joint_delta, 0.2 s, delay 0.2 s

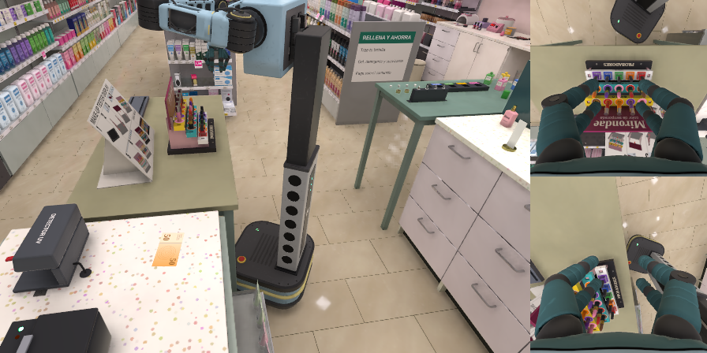R joints 109 62 -119 122 91 -75 -142, 404 -236 1155, 0 0 -100, -94 -34 0, 52, tips 18 -34 131, 19 34 131, -19 34 131, -19 -33 131. L joints 98 11 -91 118 95 -90 45, 300 -32 1224, 5 3 -100, -49 87 0, 51, tips 18 34 131, 19 -34 131, -19 -34 131, -19 34 131. Torso joints 930. Base. Camera -334 1146 1610, 26 -77 -58, -94 -34 3

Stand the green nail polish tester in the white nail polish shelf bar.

R502500502500503497500501t500500500i500500500m500500500r500500500 L567469585474605444519501t500500500i500500500m500499500r500501500 T498 B500500500
